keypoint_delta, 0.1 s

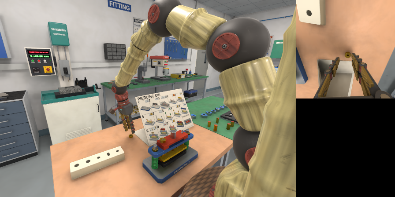R -107 425 736, 16 98 12, -67 2 74, 44. Base. Camera 496, 0 29 96, 100 -1 0

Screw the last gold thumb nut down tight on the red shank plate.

R499513508497500503497498503 B500500500
